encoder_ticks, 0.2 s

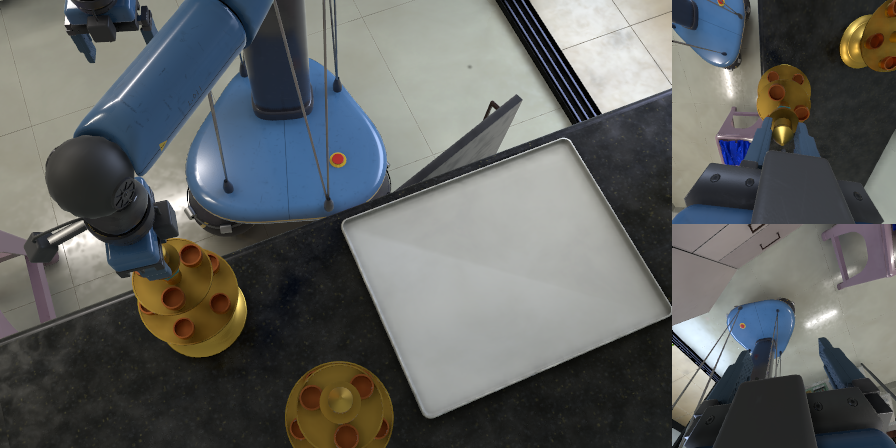R joints 2 -30 140 0 -109 -2, 240 -220 195, 0 0 -100, 0 -100 0, 94. L joints -32 62 34 0 -96 131, 639 -127 311, 0 0 -100, 99 16 0, 34. Torso joints 835. Base. Camera 910 74 1062, -37 3 -93, 8 100 0
2065,1701,3640,2048,803,2031,94,1689,2750,2435,2048,956,3537,34,835,0,0,2048

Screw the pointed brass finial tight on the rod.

2065,1701,3640,2048,803,2031,94,1690,2750,2434,2049,957,3838,34,835,0,0,2048
